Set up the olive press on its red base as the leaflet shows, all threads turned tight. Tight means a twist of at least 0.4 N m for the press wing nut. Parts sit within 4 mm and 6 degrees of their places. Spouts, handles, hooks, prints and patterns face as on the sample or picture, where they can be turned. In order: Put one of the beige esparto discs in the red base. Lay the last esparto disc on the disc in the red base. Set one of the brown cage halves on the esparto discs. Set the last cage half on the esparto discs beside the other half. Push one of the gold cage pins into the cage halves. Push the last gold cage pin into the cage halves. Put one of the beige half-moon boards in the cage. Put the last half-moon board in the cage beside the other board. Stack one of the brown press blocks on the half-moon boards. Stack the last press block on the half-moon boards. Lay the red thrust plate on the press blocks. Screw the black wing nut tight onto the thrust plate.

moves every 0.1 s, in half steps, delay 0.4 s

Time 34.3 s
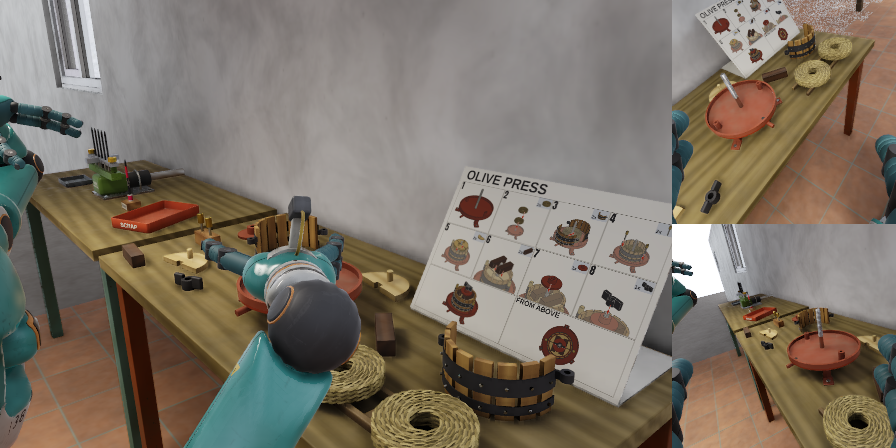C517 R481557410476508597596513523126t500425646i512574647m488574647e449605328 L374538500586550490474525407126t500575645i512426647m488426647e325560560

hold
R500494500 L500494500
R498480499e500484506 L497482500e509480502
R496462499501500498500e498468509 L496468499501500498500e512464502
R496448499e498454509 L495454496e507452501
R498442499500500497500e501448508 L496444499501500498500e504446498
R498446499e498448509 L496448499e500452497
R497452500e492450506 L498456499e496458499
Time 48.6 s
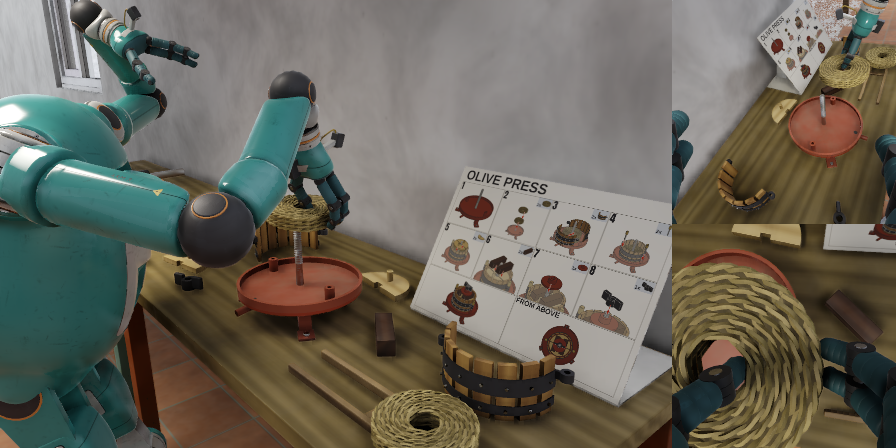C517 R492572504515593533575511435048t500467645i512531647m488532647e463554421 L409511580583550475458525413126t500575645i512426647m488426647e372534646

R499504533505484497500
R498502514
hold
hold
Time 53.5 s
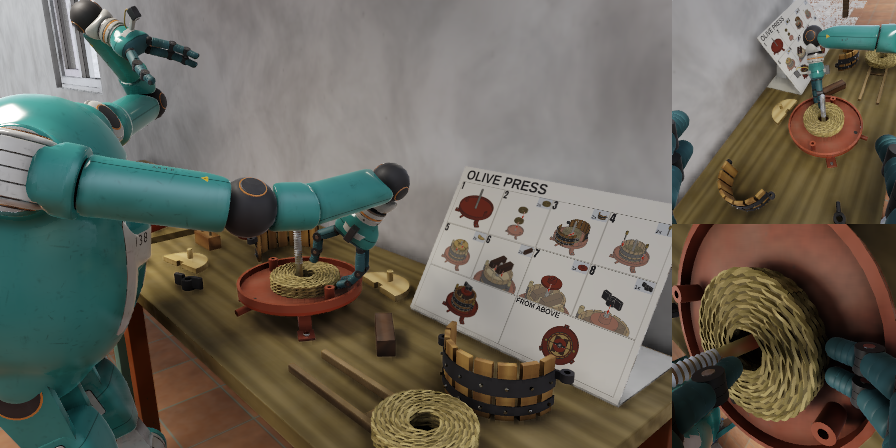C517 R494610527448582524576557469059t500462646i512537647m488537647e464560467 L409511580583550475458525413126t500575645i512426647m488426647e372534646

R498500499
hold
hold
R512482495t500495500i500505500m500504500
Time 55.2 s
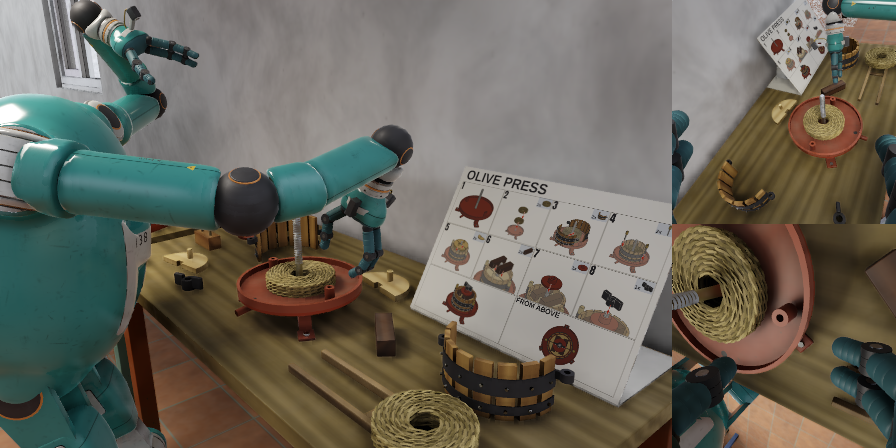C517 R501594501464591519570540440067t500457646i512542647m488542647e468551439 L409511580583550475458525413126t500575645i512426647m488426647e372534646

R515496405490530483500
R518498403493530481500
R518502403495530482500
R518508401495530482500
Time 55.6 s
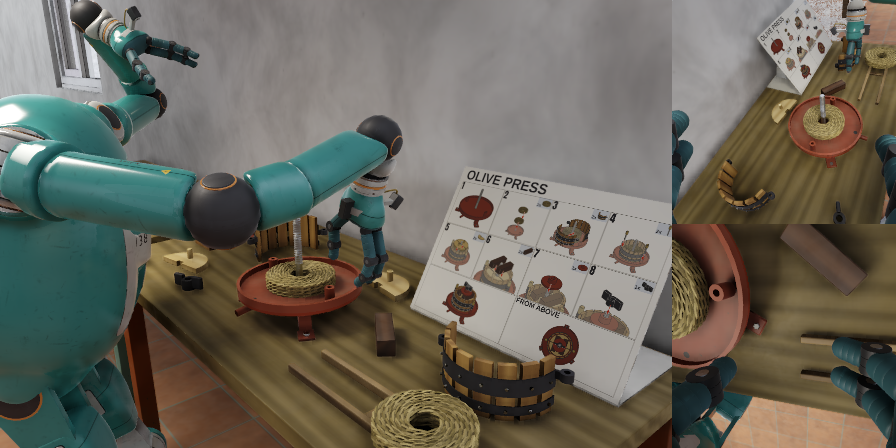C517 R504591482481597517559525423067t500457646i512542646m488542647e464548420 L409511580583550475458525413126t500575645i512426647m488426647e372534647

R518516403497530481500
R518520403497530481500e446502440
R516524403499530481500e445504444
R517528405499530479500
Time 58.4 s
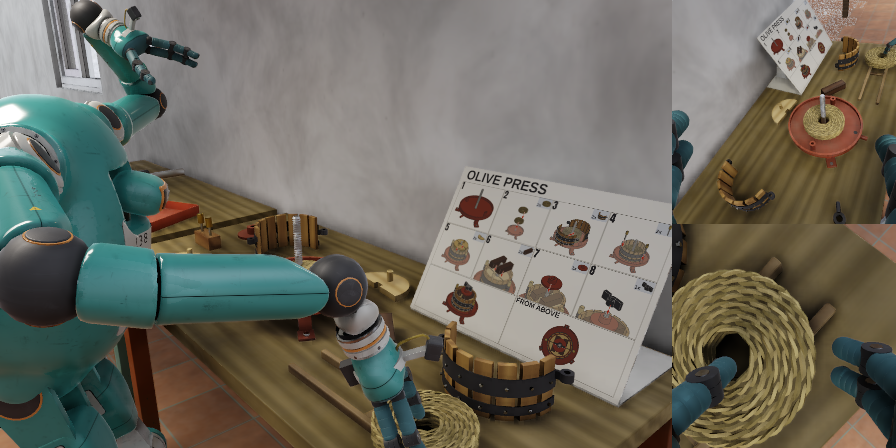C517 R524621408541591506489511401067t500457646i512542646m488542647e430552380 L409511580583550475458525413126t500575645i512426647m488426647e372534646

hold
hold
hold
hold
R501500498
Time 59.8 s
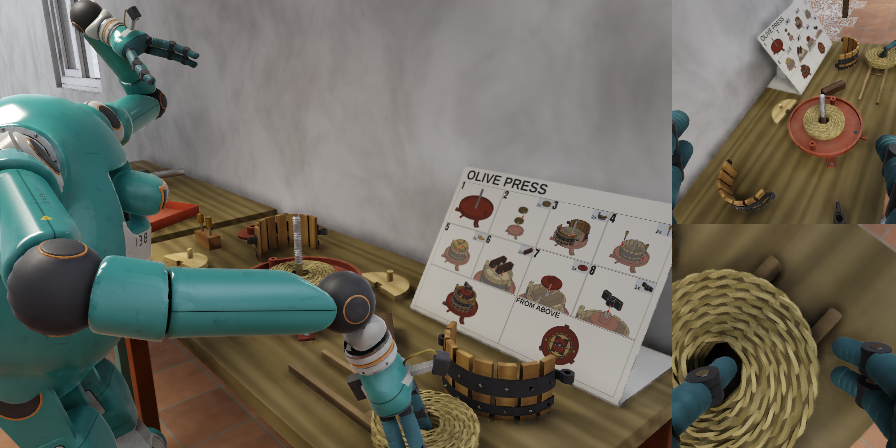C517 R526624408542591506489511401066t500458646i512541647m488541647e432555382 L409511580583550475458525413126t500575645i512426647m488426647e372534646

Rt500505500i500495500m500495500
Rt500500499i500495500m500499500
Rt500501500i500499500
Rt500505499i500498499m500497499
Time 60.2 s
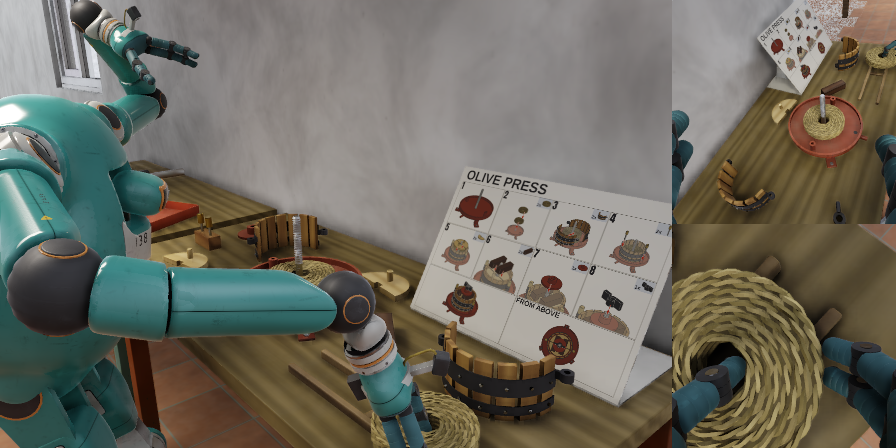C517 R526624408542591506489511401052t500465646i512534647m488534647e432555382 L409511580583550475458525413126t500575645i512426647m488426647e372534646

Rt500510498i500496499m500494499
Rt500511498i500494499m500493499
R499486502
R497464503i500493499m500492499
R493442519500496500500
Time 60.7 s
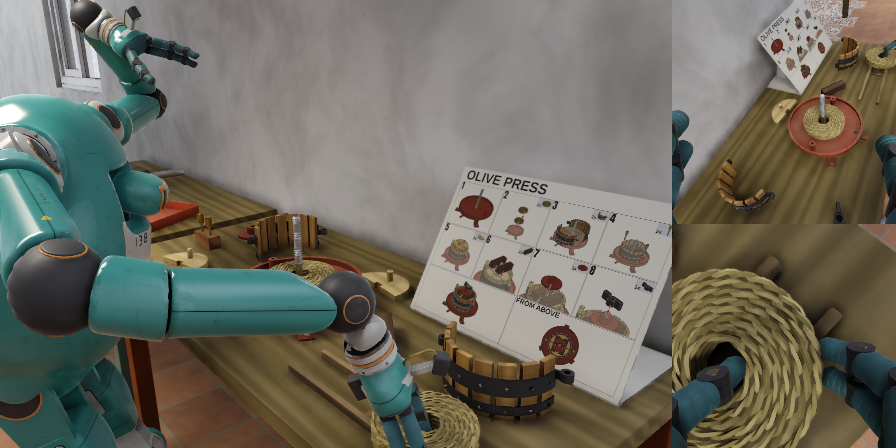C517 R526624408542591506489511401050t500466646i512532647m488533647e432555382 L409511580583550475458525413126t500575645i512426647m488426647e372534646

R485432541500490500500
R477430562500488500500
R470434573499486502500
R468440580499486502500
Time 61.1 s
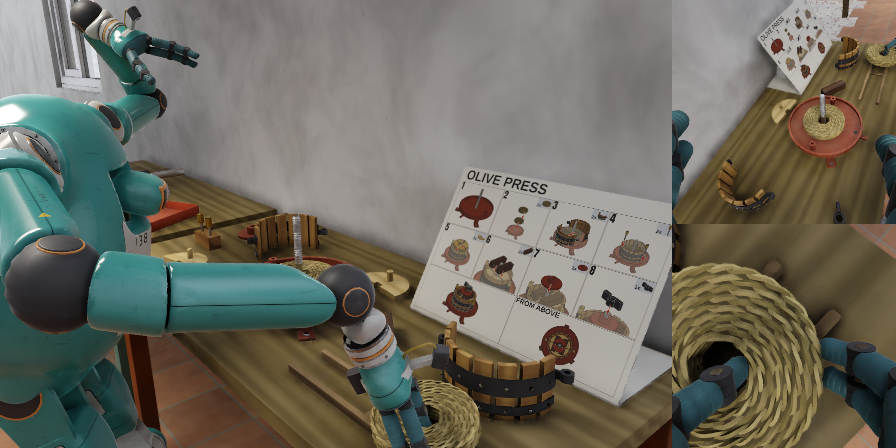C517 R526621408542591506489511401047t500468645i512531646m488533647e432554381 L409511580583550475458525413126t500575645i512426647m488426647e372534646

R465442582501486502500
R464446586501486502500
R462448585499488502500
R460452587500488500500
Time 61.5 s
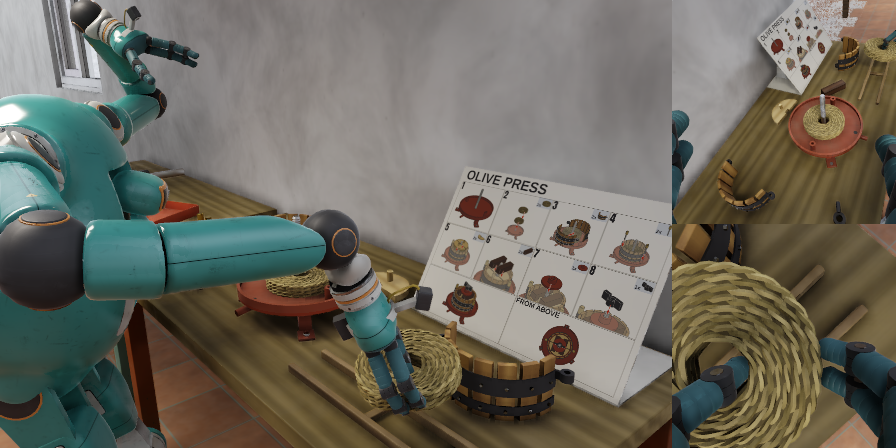C517 R521607420541591509497511401047t500468645i512531646m488533647e431547380 L409511580583550475458525413126t500575645i512426647m488426647e372534646

R460456587502490501500
R459458590502492501500
R459462590499492502500
R457464590499492502500
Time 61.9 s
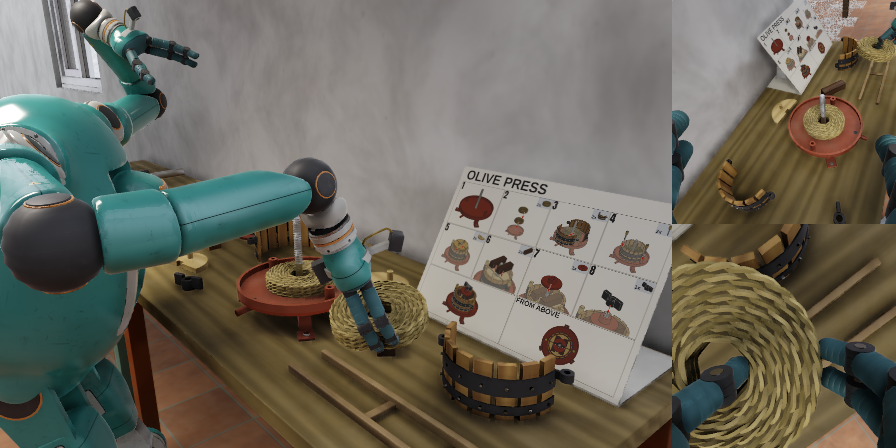C517 R513594438539591512507510401047t500468645i512531646m488533647e434544381 L409511580583550475458525413126t500575645i512426647m488426647e372534646

R457466592502492501500
R457468592502492501500
R457470592500492500500
R458472592500492500500
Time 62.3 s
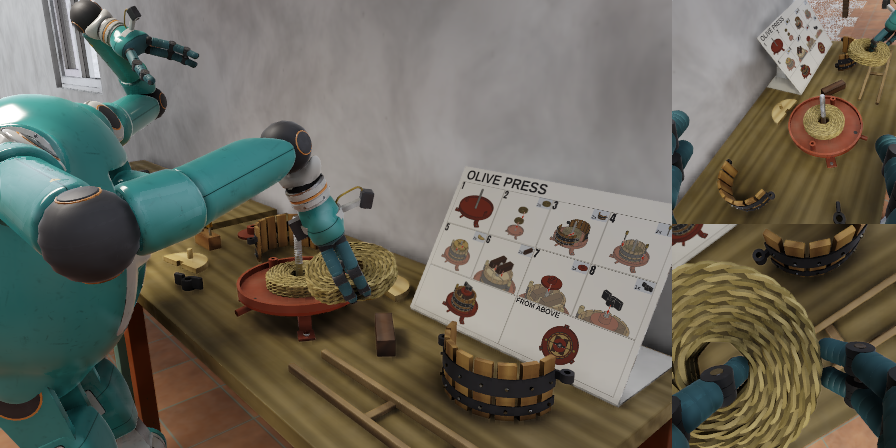C517 R504585457538591515513510401047t500468645i512531646m488533647e441544387 L409511580583550475458525413126t500575645i512426647m488426647e372534646

R460474595501492502500
R464476596501490502500
R465480598500488500500
R471484600501484498500
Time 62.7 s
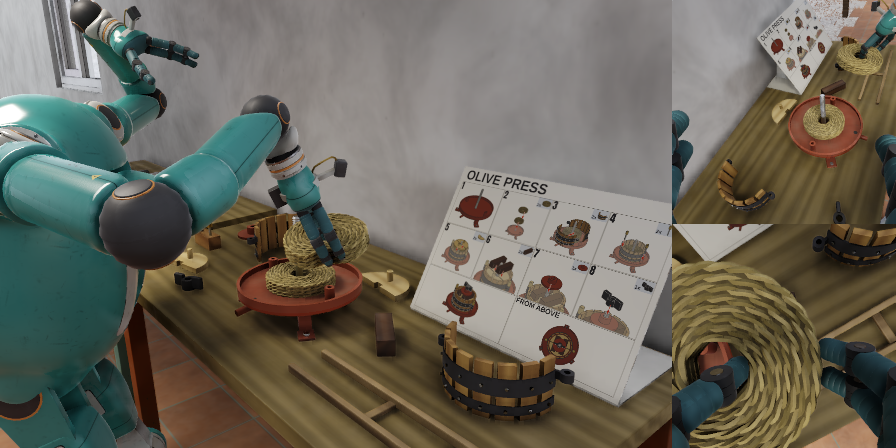C517 R495578477538591517519511402047t500468645i512531646m488533647e451544398 L409511580583550475458525413126t500575645i512426647m488426647e372534646

R475488599502482499500
R483494587502482501500
R492500568502484499500
R497502543502490499500
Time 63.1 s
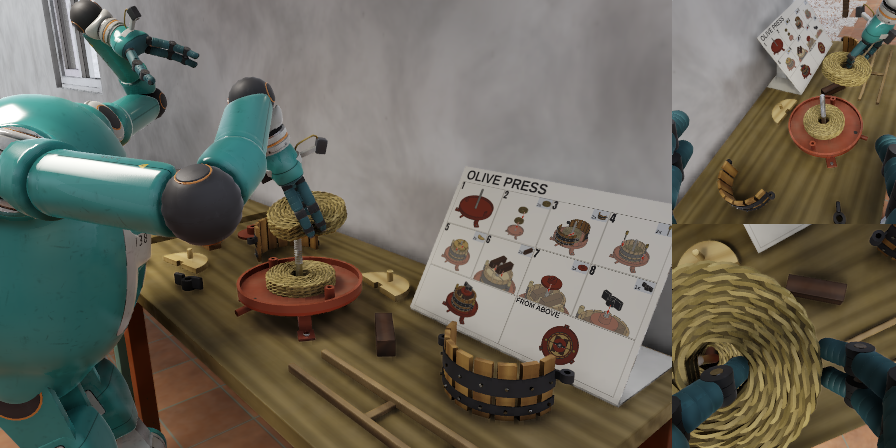C517 R486573498536591520526511404047t500468645i512531646m488533647e462544415 L409511580583550475458525413126t500575645i512426647m488426647e372534646

R499502518
hold
hold
hold
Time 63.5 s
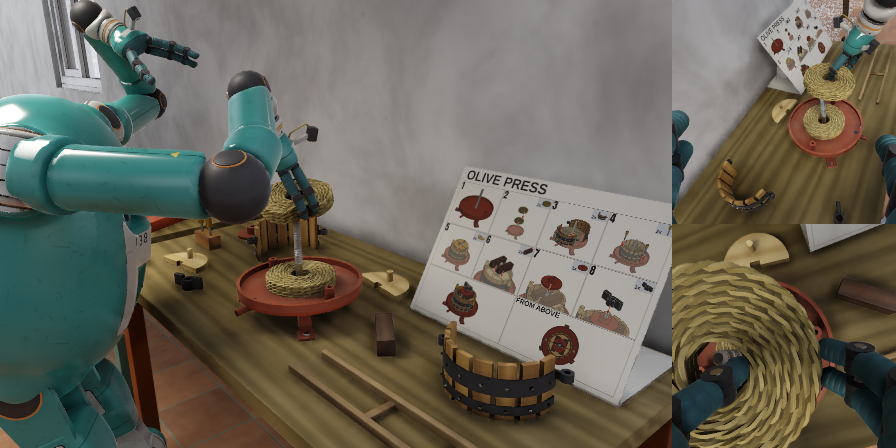C517 R483572517534591525538511408047t500468645i512531646m488533647e468543431 L409511580583550475458525413126t500575645i512426647m488426647e372534646

R499518498
R497540495
R499556496
R500562500
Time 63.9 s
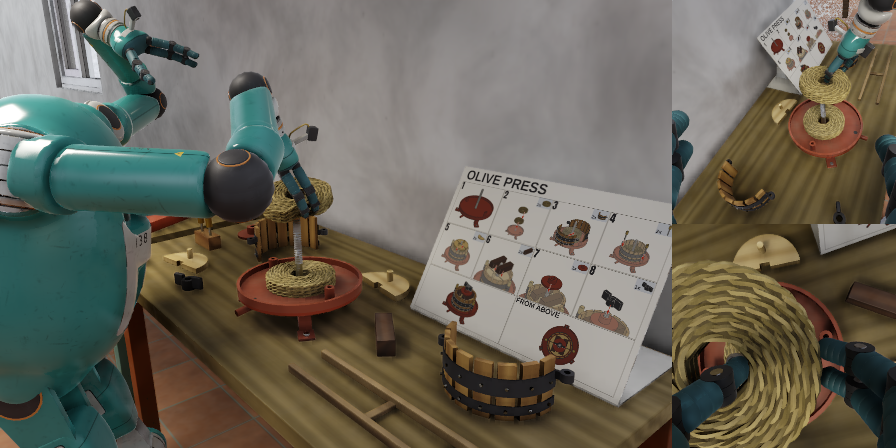C517 R482572519533591526540512409047t500468645i512531646m488533647e468544433 L409511580583550475458525413126t500575645i512426647m488426647e372534646

R500566500
R498568499
R501570496m500496499
R503574490t500509499i500499500
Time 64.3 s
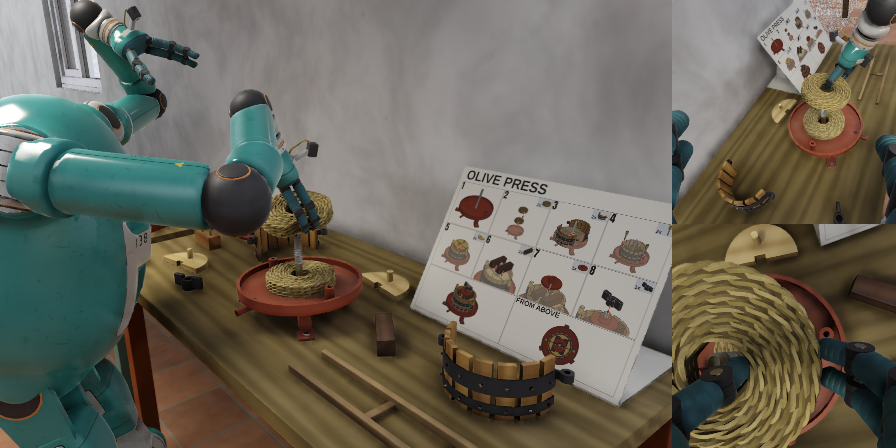C517 R482581519533591526539512409047t500468645i512531646m488533647e467548432 L409511580583550475458525413126t500575645i512426647m488426647e372534646

R503590488t500508499i500502500m500502500
R505602489
R508502502498500501500t500509501
hold
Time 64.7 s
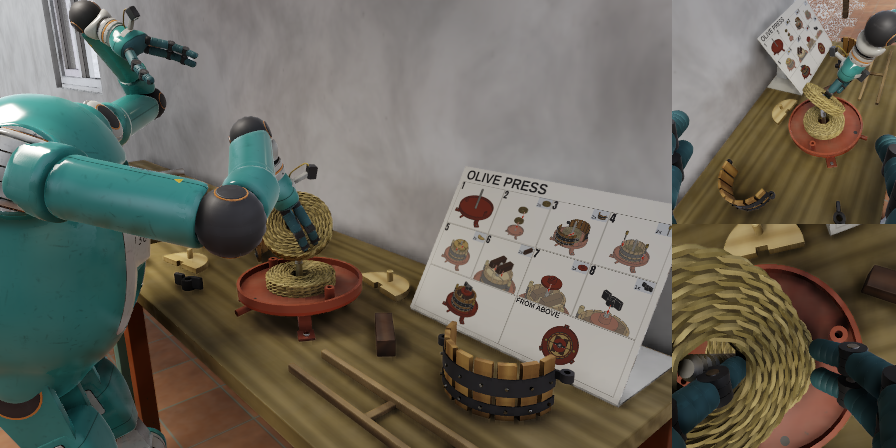C517 R482590520535589531541515410044t500465645i512525646m488526646e466555430 L408511580583549475458525413126t500575645i512426647m488426647e372534647

R508504502
hold
hold
R504508499
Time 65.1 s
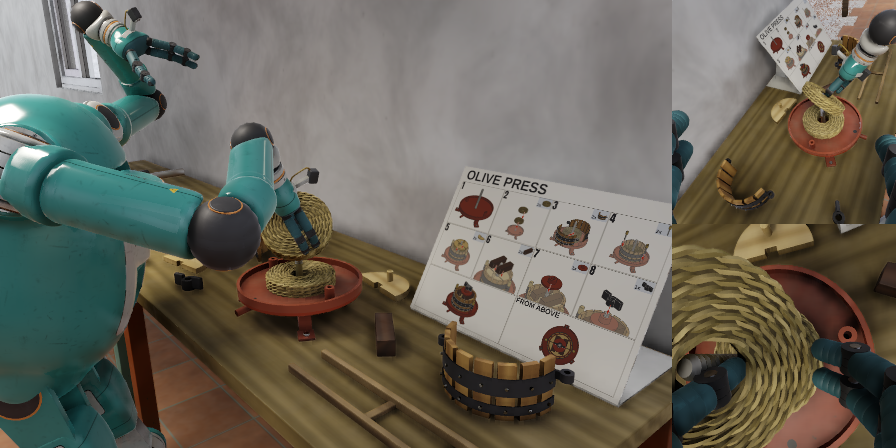C517 R482591521532587537541523412044t500466644i512527646m488528646e464558426 L409512580583550474458525413126t500575645i512426647m488426647e372535646

R503506497
R503504497
R503504497
R502502499
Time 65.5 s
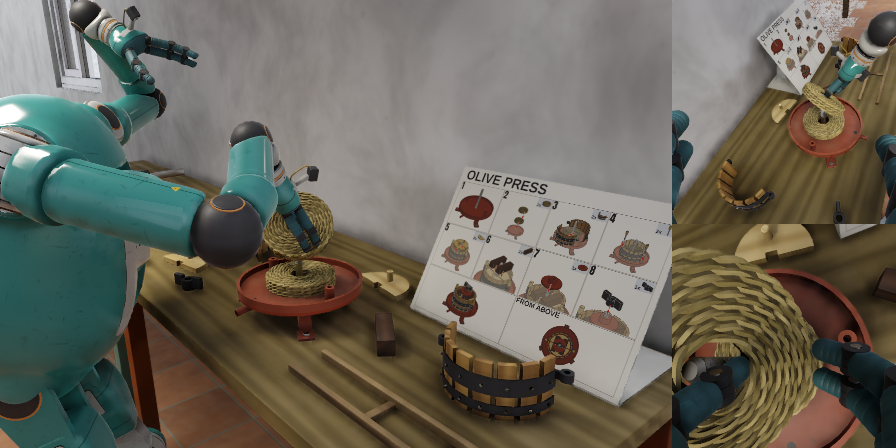C517 R482590521534587536541521411043t500468645i512527646m488528646e464557427 L409511580583550475458525413126t500575645i512426647m488426647e372534646

R502502499
hold
hold
hold
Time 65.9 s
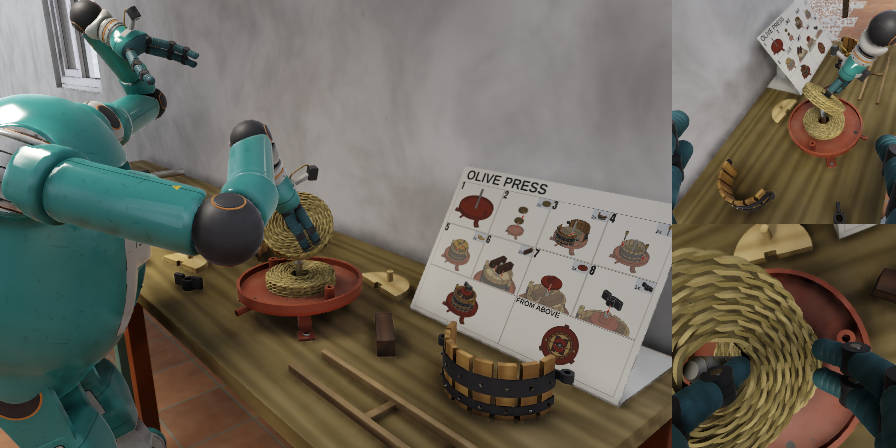C517 R482590521534587535541520411043t500468645i512527646m488528646e465557427 L409511580583550475458525413126t500575645i512426647m488426647e372534646

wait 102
R503506495502502501500t500503499i500501500m500501500
R505508491506502500500t500498500i500505501m500505501
R505510489512504501500t500493500i500510501m500509501
R505510489516504502500t500493501i500510501m500510501
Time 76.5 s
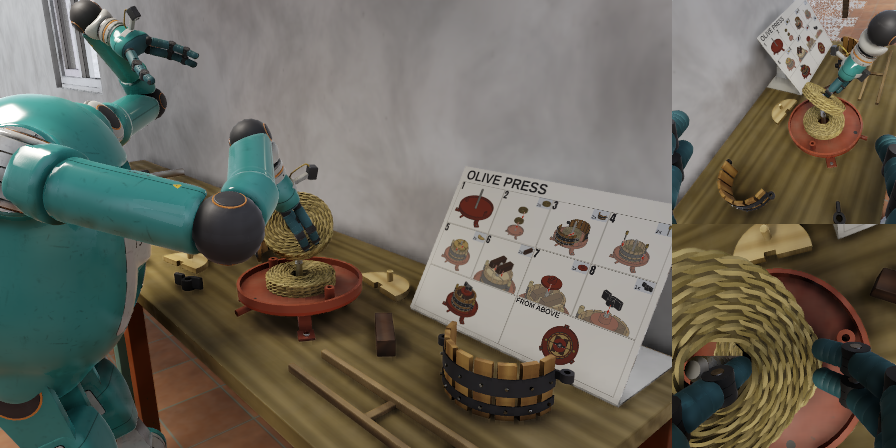C517 R482590521534587535541519411042t500469645i512527646m488528646e465556428 L409511580583550475458525413126t500575645i512426647m488426647e372534646

R505512489522504504500t500495500
R502514492526506505500t500497500i500504500
R501514496528506505500
R501512498528506503500
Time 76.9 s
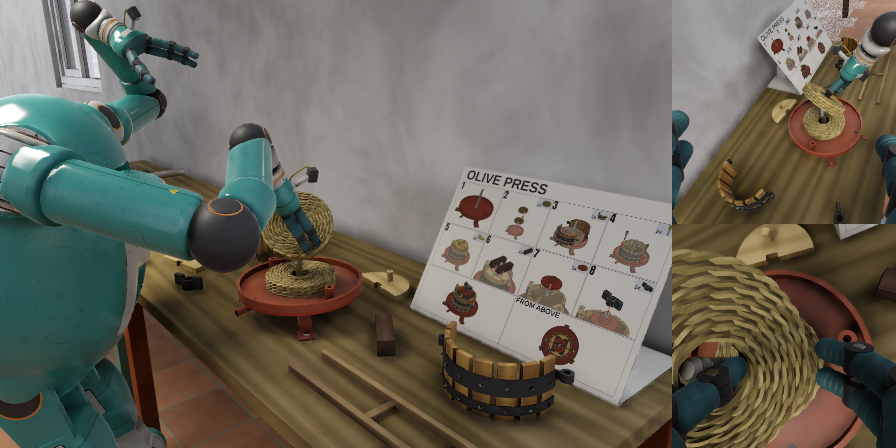C517 R482590520534585539540525412051t500464645i512532646m488532646e463558424 L409511580583550475458525413126t500575645i512426647m488426647e372534646

R501512498530506504500t500501500
R500512500530504504500t500502500
R502512501528504503500
R501512502526504503500t500503500
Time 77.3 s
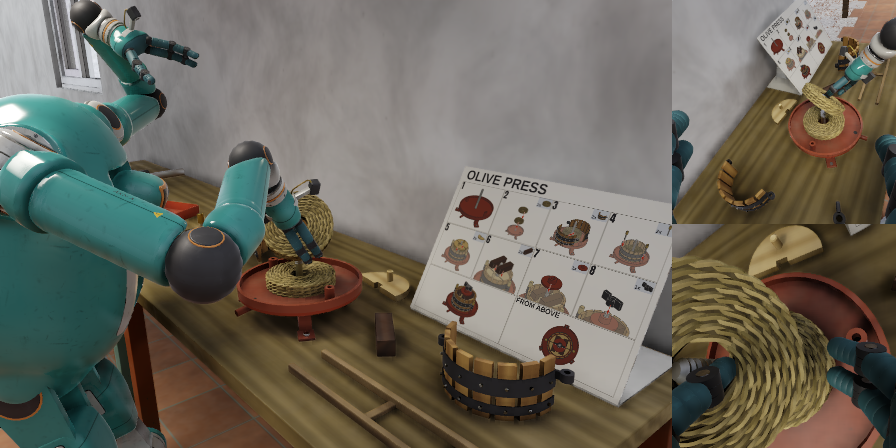C517 R483593519533578553536542417064t500458645i512539647m488539647e458565416 L409511580583550475458525413126t500575645i512426647m488426647e372534646

R499510502522504504500
R500508500518504503500t500504501
R502506501512504501500
R502504501506502502500t500504500
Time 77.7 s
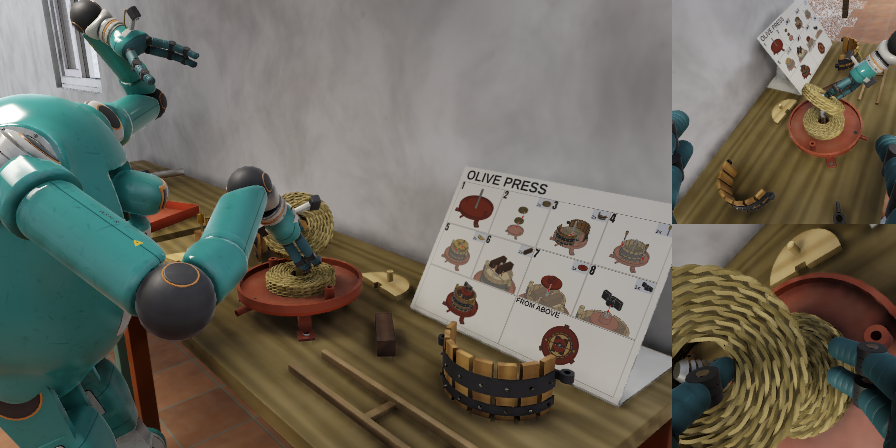C517 R482595520533566568532560427064t500458645i512539647m488539647e450574408 L409511580583550475458525413126t500575645i512426647m488426647e372534646

R502504499
R502504499t500504500
R502504499500502500500t500504500
hold
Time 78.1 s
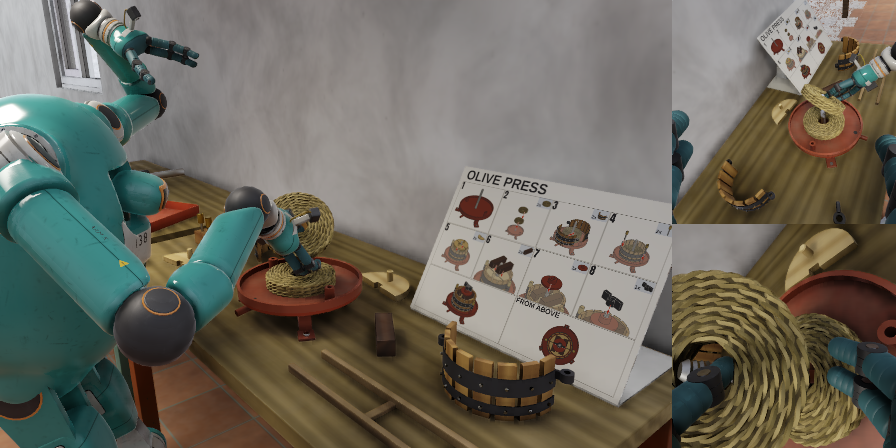C517 R482596521533556576529570435064t500458646i512539647m488539647e444579405 L409511580583550475458525413126t500575645i512426647m488426647e372534646

hold
Rt500505499
hold
Rt500506499
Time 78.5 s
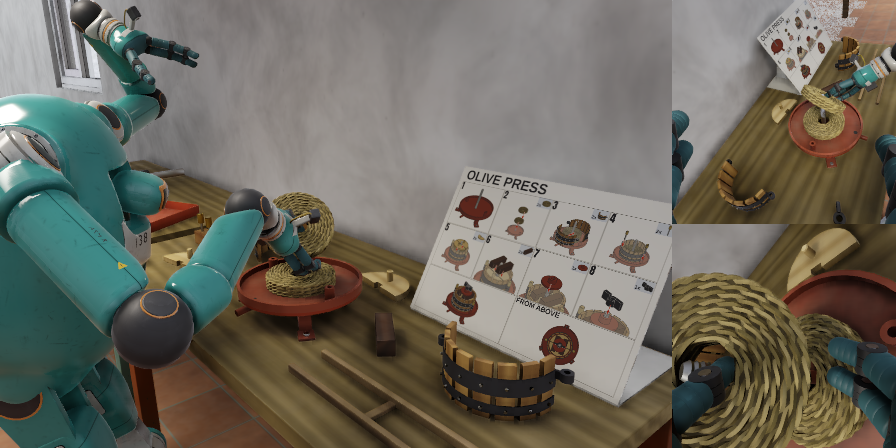C517 R482596521533555576529571436063t500459646i512539647m488539647e444580405 L409511580583550475458525413126t500575645i512426647m488426647e372534646

hold
hold
hold
hold
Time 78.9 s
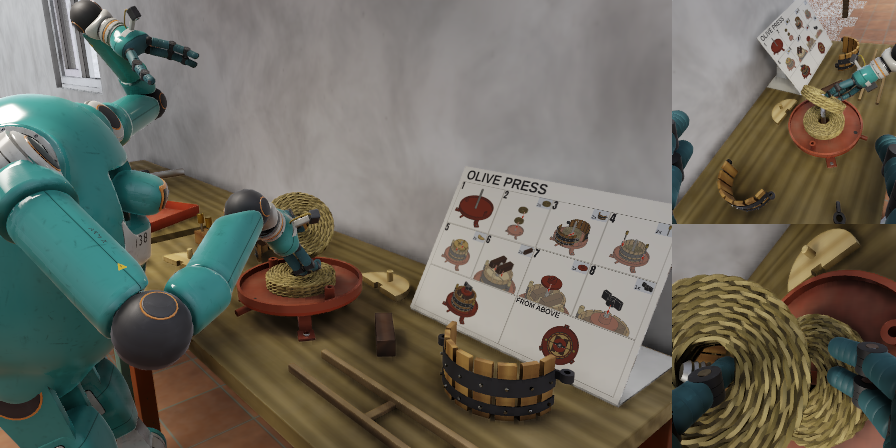C517 R482596521533555577529571436063t500459646i512539647m488539647e444580405 L409511580583550475458525413126t500575645i512426647m488426647e372534646

Rt500506500
Rt500504500i500497500m500497500
R501502498498496506500t500501500i500495500m500495500
R499502502498494514500i500495500m500495500
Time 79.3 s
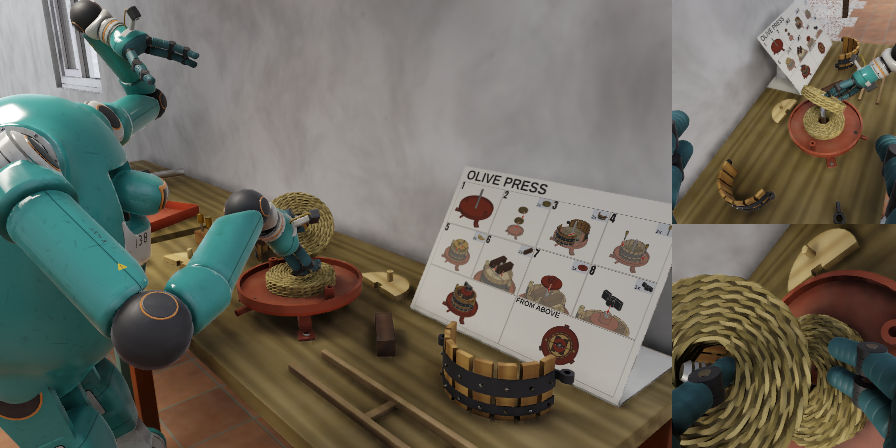C517 R482596521533555577529571436063t500459645i512539647m488539647e444580405 L409511580583550475458525413126t500575645i512426647m488426647e372534646

R499502504497492518500t500501500i500495500m500495500
R497500505497492518500t500501500i500495500m500495500
R494500507498494514500t500499500i500495500m500495500
R494500507499496510500t500499500i500495500m500495500
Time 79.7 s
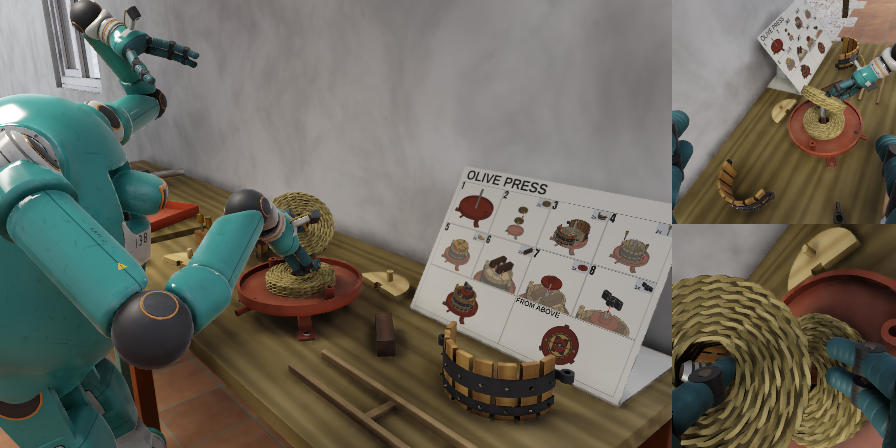C517 R482596521532556577529572436061t500459646i512537647m488537647e445579405 L409511580583550475458525413126t500575645i512426647m488426647e372534646

Ri500495500m500495500
Ri500495500m500494500
R495500505498498499500i500495500m500494500
Rt500501500i500499499m500498499
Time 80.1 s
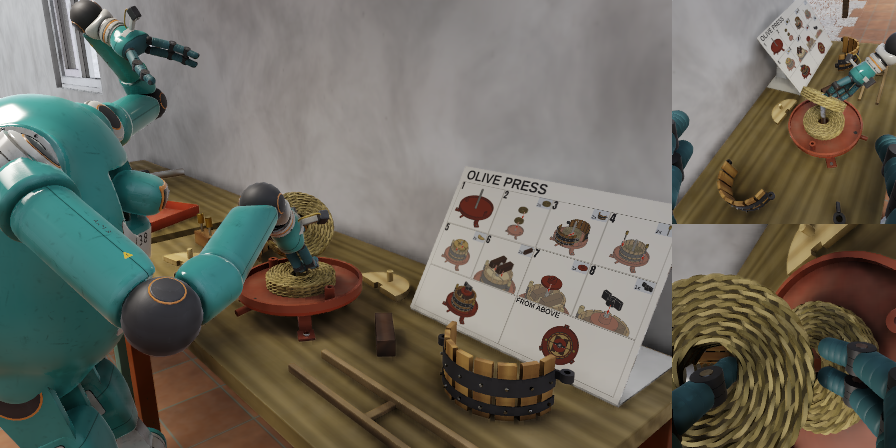C517 R482596522521560577523574437053t500461645i512531647m488531647e447576406 L409511580583550475458525413126t500575645i512426647m488426647e372534646

Rt500505500i500497499m500497499
Rt500509499i500494498m500494498
Rt500509499m500493498
Rt500509499i500492498m500492498
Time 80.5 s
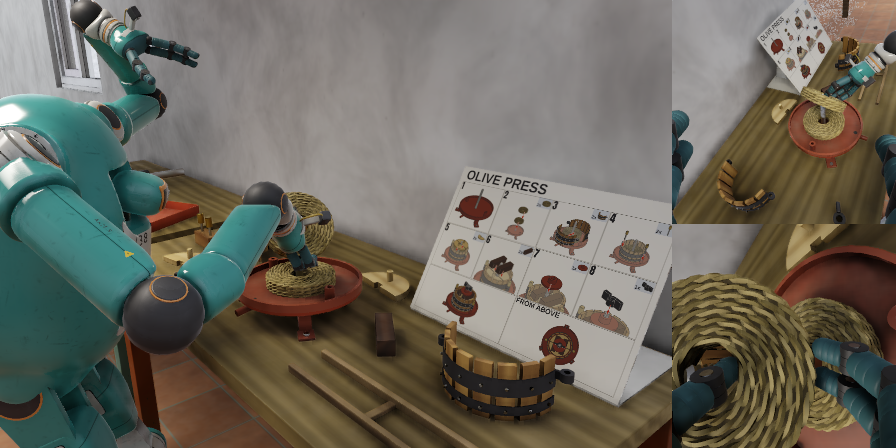C517 R482596522520560577521574437049t500461645i512527647m488527647e448575406 L409511580583550475458525413126t500575645i512426647m488426647e372534646

hold
R498498499494498498500
R502492494489498495500
R504486493483498493500
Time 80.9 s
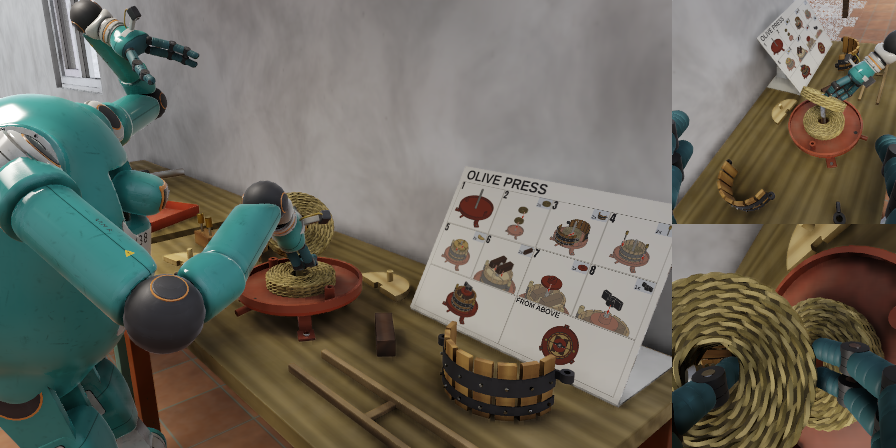C517 R482596522520560577521574437048t500463645i512527647m488527647e448575406 L409511580583550475458525413126t500575645i512426647m488426647e372534646

R504484493479500492500
R503484495477500492500
R501486498478500490500
R500488500476500489500
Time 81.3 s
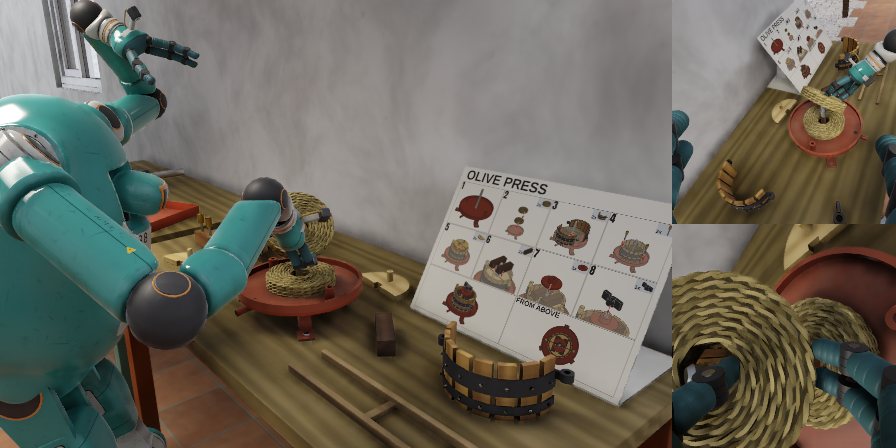C517 R482595521520563575523572434047t500462645i512527646m488527647e449574407 L409511580583550475458525413126t500575645i512426647m488426647e372534647

R501488498473500491500
R499486498472500490500
R497486497472500490500
R497486497472498488500t500508499i500496500
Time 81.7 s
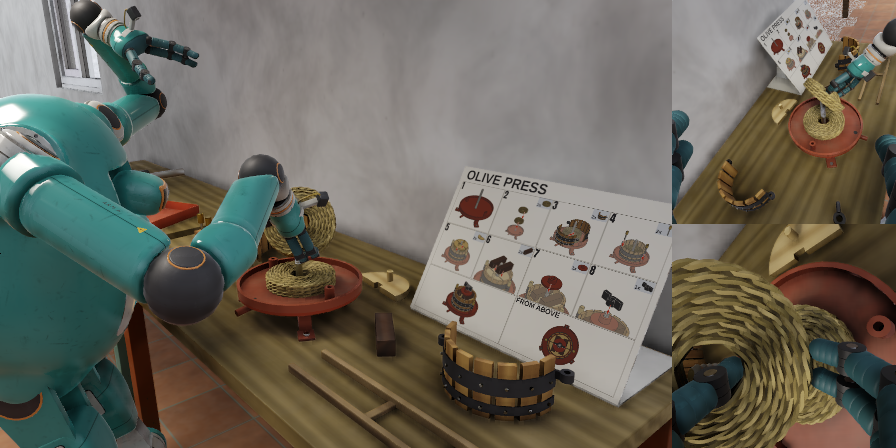C517 R482592520524573564527559424045t500464645i512525646m488526646e454567410 L409511580583550475458525413126t500575645i512426647m488426647e372534646

R497486497472500488500t500509499i500494500m500493499
R498488499473500491500
R499488502475500491500
R499488502477500492500t500509498i500493498m500492498
